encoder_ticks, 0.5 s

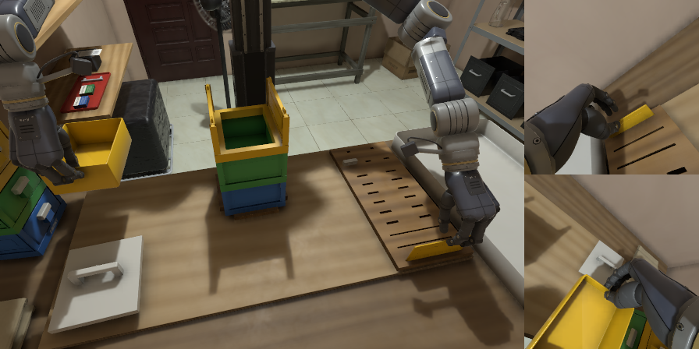R joints 71 92 -98 73 93 -62 2, 511 -456 245, -28 -1 -96, 96 1 -28, 0, tips 15 41 124, 24 54 125, 6 54 125, -10 41 57, -22 41 52. L joints 32 66 -87 43 53 -32 25, 722 270 113, 13 0 -99, -99 -1 -13, 16, tips 15 -31 124, 24 -63 125, 6 -63 126, -10 -40 66, -22 -39 60. Torso joints 704. Base. Camera 980 -164 627, -70 12 -70, 19 98 -2
2854,3091,932,2882,3105,1343,2068,0,15,41,124,24,54,125,6,54,125,-10,41,57,-22,41,52,2408,2795,1057,2536,2650,1684,2337,16,15,-31,124,24,-63,125,6,-63,126,-10,-40,66,-22,-39,60,704,0,0,2048

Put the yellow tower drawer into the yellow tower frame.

2830,3202,1017,3015,3150,1244,2238,0,18,64,115,21,44,121,5,42,119,-10,42,56,-22,42,51,2409,2796,1057,2538,2650,1683,2337,16,15,-31,125,24,-62,126,6,-62,126,-10,-40,66,-21,-39,59,703,0,0,2048
